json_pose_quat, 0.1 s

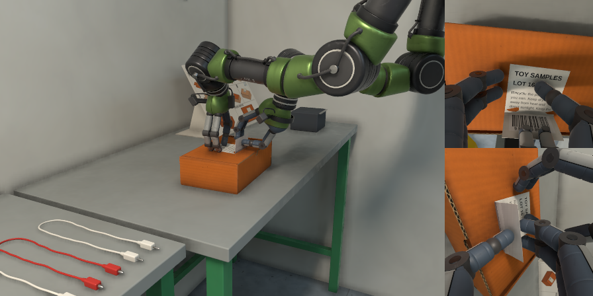R 525 -9 111, 79 -8 -61, 60 -6 79, 5, tips 0 -14 142, 12 8 145, -12 8 146. L 583 11 93, 2 -4 -100, -5 -100 4, 37, tips 0 28 146, 12 -26 146, -12 -27 146. Base. Camera 153 983 387, 38 -88 -28, -92 -40 -1
{"right": {"position": [0.525, -0.009, 0.111], "rotation": [0.328, 0.664, 0.603, 0.298], "gripper": 0.005, "thumb": [0.000, -0.014, 0.142], "index": [0.012, 0.008, 0.145], "middle": [-0.012, 0.008, 0.146]}, "left": {"position": [0.583, 0.011, 0.093], "rotation": [0.022, 0.999, -0.023, 0.008], "gripper": 0.037, "thumb": [0.000, 0.028, 0.146], "index": [0.012, -0.026, 0.146], "middle": [-0.012, -0.027, 0.146]}, "base": [0.000, 0.000, 0.000]}

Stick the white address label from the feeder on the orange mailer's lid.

{"right": {"position": [0.512, -0.008, 0.104], "rotation": [0.327, 0.664, 0.604, 0.296], "gripper": 0.013, "thumb": [0.000, -0.023, 0.146], "index": [0.012, 0.005, 0.147], "middle": [-0.012, 0.010, 0.147]}, "left": {"position": [0.583, 0.015, 0.092], "rotation": [0.022, 0.999, -0.024, 0.006], "gripper": 0.038, "thumb": [0.000, 0.028, 0.145], "index": [0.012, -0.027, 0.147]}}
